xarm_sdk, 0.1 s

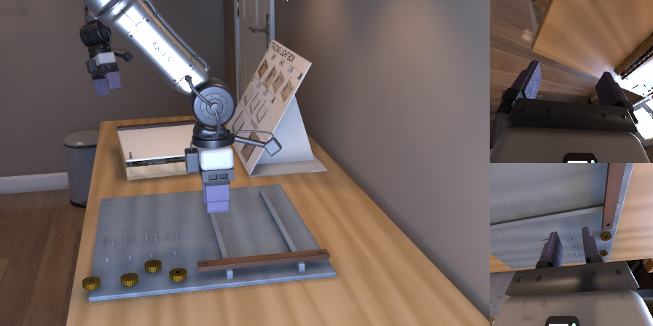R 276 -625 108, 0 0 -100, 1 -100 0, 36. L 59 387 114, 15 -31 -94, 42 -84 34, 94. Base. Camera 167 -1682 521, 14 94 -31, 99 -16 -3
right.set_servo_cartesian([275.6, -625.5, 108.1, -180.0, -0.3, 0.8])
right.set_gripper_position(323)
left.set_servo_cartesian([58.8, 386.9, 113.6, 160.0, 0.2, 26.7])
left.set_gripper_position(850)
base.move(0.0, 0.0, 0.0)

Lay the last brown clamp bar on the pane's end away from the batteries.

right.set_servo_cartesian([281.6, -679.5, 104.5, -180.3, 0.1, 0.4])
left.set_servo_cartesian([58.8, 386.9, 113.5, 160.0, 0.2, 26.7])
